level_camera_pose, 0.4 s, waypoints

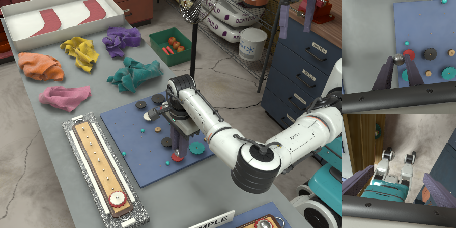R 470 643 1083, 6 95 -31, 83 12 54, 128. L 29 815 656, 0 100 0, -56 0 83, 29. Base. Camera 923, 0 71 71, 100 0 0
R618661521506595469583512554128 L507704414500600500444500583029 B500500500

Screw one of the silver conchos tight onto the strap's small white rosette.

L494704404500600500413500549001
